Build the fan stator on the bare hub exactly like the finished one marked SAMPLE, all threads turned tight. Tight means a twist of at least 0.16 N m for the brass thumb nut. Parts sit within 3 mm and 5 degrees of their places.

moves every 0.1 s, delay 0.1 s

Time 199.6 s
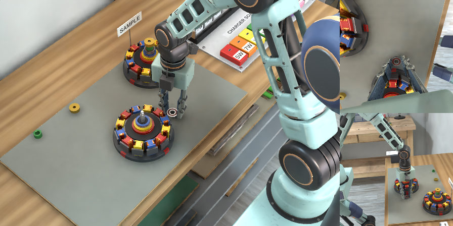C550 R500765474500600500592499461031e537628430

hold
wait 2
R500495500
R500488500
R500477500
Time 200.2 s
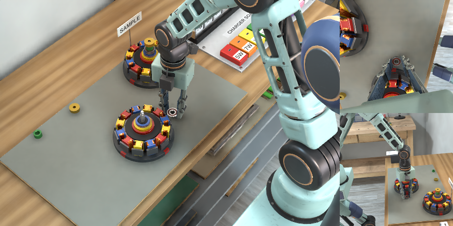C550 R500765474500600500592499461031e537628430

R499469499
R496466496
R493465493
R486466486
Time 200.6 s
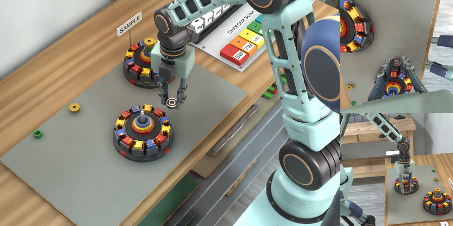C550 R500753473500600500592500461031e542623424

R480467480
R476471476
R475477475
R475487475
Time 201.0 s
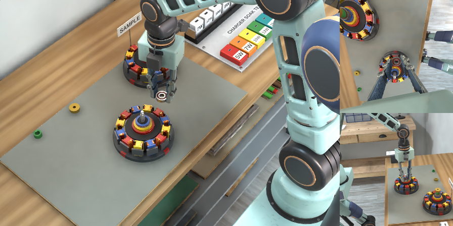C550 R492738465500600500592500461031e545619415

R478496477500500500500
R483501482
R489502488
R494504495
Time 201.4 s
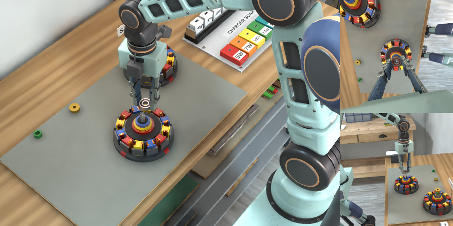C550 R482735456501600500592499461031e543619412

R498506499
R500504500
hold
hold
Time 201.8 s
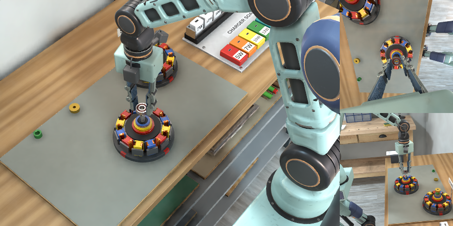C550 R481737454500600500592500461031e542620412

R500500500
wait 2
R500501500
R500502500499500500500
R500503500
